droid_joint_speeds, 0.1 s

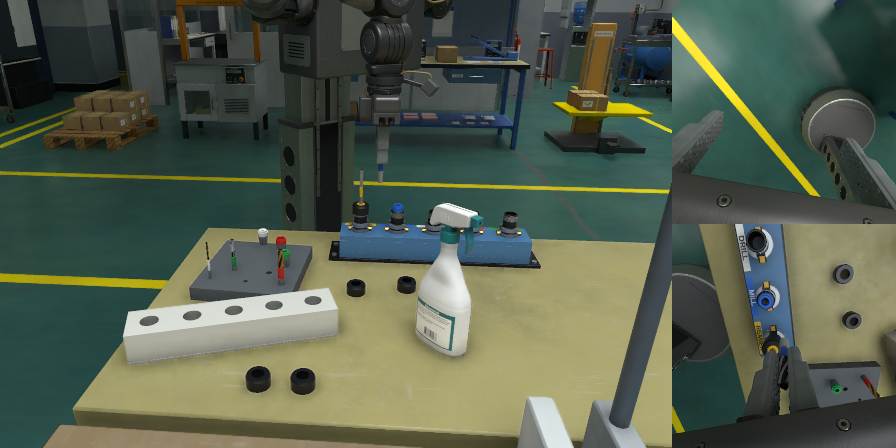R joints 107 38 -116 119 -70 5 -64, 458 -262 223, 0 0 -100, 81 -59 0, 9. L joints -6 133 7 113 -69 38 126, 376 510 441, 0 0 -100, 0 -100 0, 110. Torso joints 752. Base. Camera 1182 -933 503, -73 56 -39, 61 79 0

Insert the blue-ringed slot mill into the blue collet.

[-0.14, -0.29, 0.06, -0.15, 0.03, -0.05, 0.16, 1.00, 0.00, 0.00, 0.00, 0.00, 0.00, 0.00, 0.00, 0.00, 0.000, 0.000, 0.000, 0.00]
